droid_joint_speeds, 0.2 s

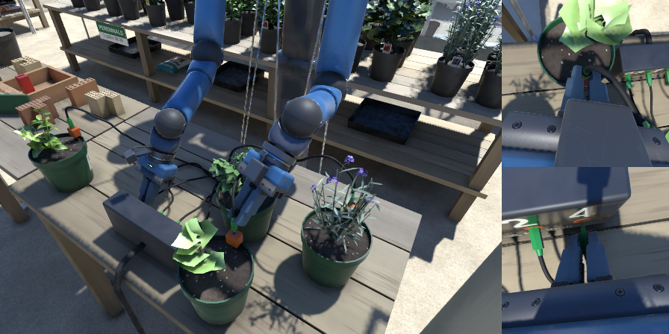R joints -22 20 68 -19 -62 -155, 630 -61 61, 50 -10 -86, 0 -99 12, 11. L joints 11 11 101 19 -71 -25, 638 256 209, 68 -18 -71, -25 -97 0, 11. Torso joints 819. Base. Camera 946 492 669, -63 -42 -65, -56 83 0

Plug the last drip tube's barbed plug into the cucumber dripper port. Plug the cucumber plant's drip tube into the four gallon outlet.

[0.00, 0.00, 0.00, 0.00, 0.00, 0.00, 1.00, -0.02, -0.03, -0.08, 0.00, 0.11, -0.02, 1.00, 0.000, 0.000, 0.000, 0.00]
